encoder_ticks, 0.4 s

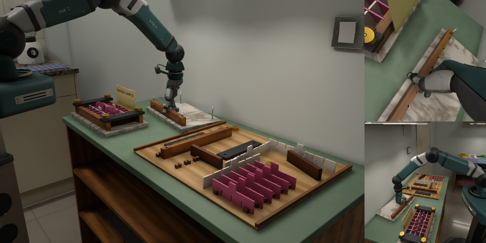R joints 18 62 71 47 -71, 602 -204 861, -36 -48 -80, 48 64 -60, 0, tips 61 50 113, 21 42 117, 5 40 109. Torso joints 703. Base. Camera -439 -880 1254, 80 50 -33, 52 -85 -1
2252,2756,2854,2580,1236,0,61,50,113,21,42,117,5,40,109,703,0,0,2048

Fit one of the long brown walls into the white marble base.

2251,2757,2860,2575,1230,0,61,50,113,19,45,116,5,40,110,703,0,0,2048
